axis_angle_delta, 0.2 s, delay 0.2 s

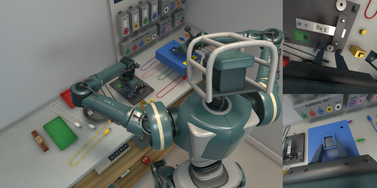R 586 -73 180, 61 34 -71, 49 -87 1, 41. L 440 249 63, 0 0 -100, -87 -49 0, 35. Base. Camera -384 357 1003, 64 -14 -76, -23 -97 -2

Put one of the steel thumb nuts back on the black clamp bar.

right position: 0.0 0.0 0.1; gripper: 3.1
left position: -0.1 0.0 -1.0; rotation: 0.62 -0.74 0.26 0.1
base: 0.0 0.0 0.0
